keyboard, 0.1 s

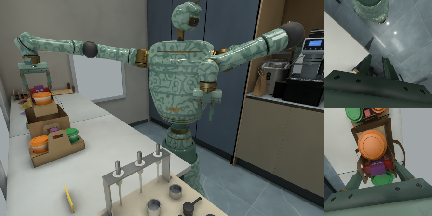R -622 171 821, 0 100 2, -76 1 -65, 85. L 186 260 653, 0 100 0, 97 0 -26, 35. Base. Camera 456, 0 32 95, 100 -1 0

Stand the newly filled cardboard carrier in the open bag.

R> f5 x2
